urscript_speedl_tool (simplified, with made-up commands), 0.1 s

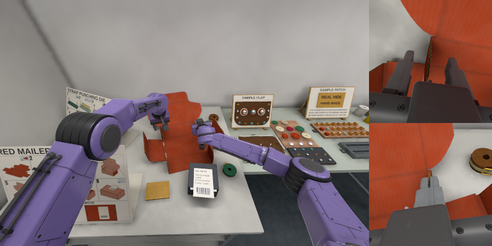R 74 540 591, -10 46 88, 98 -13 17, 2. L -132 538 560, -8 96 28, 97 0 26, 50. Base. Head -2 42. Camera 621, 0 67 74, 100 0 0

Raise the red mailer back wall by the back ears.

right: speedl(in_tool([-0.001, 0.005, 0.005, 0.01, 0.01, -0.02]), a=5)
right: rq_move(255)
left: speedl(in_tool([0.012, 0.000, 0.006, -0.06, -0.11, -0.03]), a=5)
left: rq_move(228)
set_base([0.000, 0.000, 0.00])
set_head([0.00, 0.00])
